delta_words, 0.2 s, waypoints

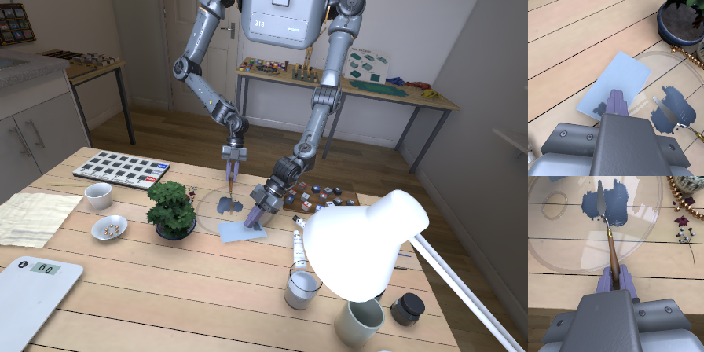R -51 595 766, -2 88 -48, -99 -7 -9, 16. L 31 595 540, -48 77 -41, -65 1 76, 0. Base. Camera 616, 8 59 80, 99 -13 0

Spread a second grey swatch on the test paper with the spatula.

R left 36 away 4 tipaway 0 close 16 L right 1 down 4 away 2 tipaway 0 open 1 B500500500
